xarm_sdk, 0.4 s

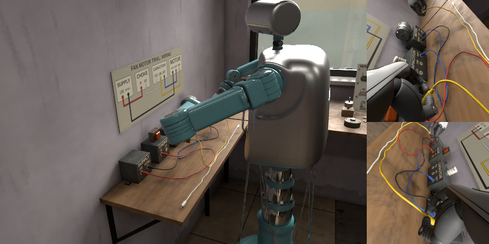R 412 -324 95, 21 -11 -97, 45 89 0, 0, tips 17 36 106, 21 56 108, 6 45 63. L 402 95 100, 17 14 -97, -48 87 4, 1, tips 18 -35 106, 18 -58 108, 6 -45 63. Base. Camera -126 1177 699, 41 -83 -38, -90 -43 -5
right.set_servo_cartesian([411.5, -323.5, 94.6, 179.9, 13.8, 152.9])
right.set_gripper_position(0)
right.move_thumb(17.3, 36.0, 105.6)
right.move_index(20.9, 56.3, 108.0)
right.move_middle(6.4, 44.5, 63.0)
left.set_servo_cartesian([402.2, 95.3, 99.7, 177.6, 12.8, -151.5])
left.set_gripper_position(12)
left.move_thumb(17.5, -34.8, 105.9)
left.move_index(18.4, -57.6, 107.5)
left.move_middle(6.3, -44.7, 62.8)
base.move(0.0, 0.0, 0.0)

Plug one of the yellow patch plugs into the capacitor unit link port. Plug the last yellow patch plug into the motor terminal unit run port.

right.set_servo_cartesian([442.9, -326.1, 71.4, 178.6, 12.8, 168.9])
right.set_gripper_position(1)
right.move_thumb(18.8, 46.7, 100.3)
right.move_index(20.9, 44.6, 100.9)
right.move_middle(6.4, 44.1, 63.6)
left.set_servo_cartesian([429.7, 1.9, 88.9, 180.6, 11.8, -168.1])
left.set_gripper_position(0)
left.move_thumb(18.4, -43.0, 102.4)
left.move_index(19.9, -49.1, 103.1)
left.move_middle(6.3, -44.5, 63.4)
